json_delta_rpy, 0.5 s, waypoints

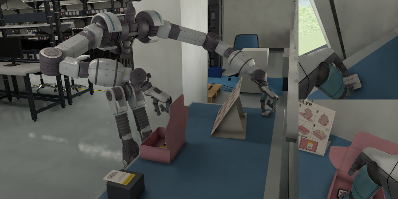R 553 -212 179, -5 20 -98, 97 26 0, 34, tips 21 20 153, 21 96 154, 9 54 93. L 777 531 31, -2 -37 -93, -100 -4 4, 9, tips 22 -44 152, 22 -92 154, 9 -55 79. Base. Camera 1564 -1210 714, -72 63 -30, 67 74 -6

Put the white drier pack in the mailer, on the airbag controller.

{"right": {"position": {"x": 0.2, "y": 0.0, "z": -0.5}, "thumb": {"thumb_x": 0.2, "thumb_y": -0.2, "thumb_z": -0.6}, "index": {"index_x": -0.2, "index_y": 0.3, "index_z": -0.1}, "middle": {"middle_x": 0.0, "middle_y": 0.0, "middle_z": 0.1}}, "left": {"position": {"x": 0.4, "y": 0.4, "z": 32.1}, "rotation": {"roll": 0.0, "pitch": 0.1, "yaw": 0.0}, "grip": 0.00, "thumb": {"thumb_x": 0.7, "thumb_y": -3.1, "thumb_z": 0.2}, "index": {"index_x": -0.4, "index_y": 2.7, "index_z": 0.2}, "middle": {"middle_x": 0.0, "middle_y": 0.0, "middle_z": 1.0}}}
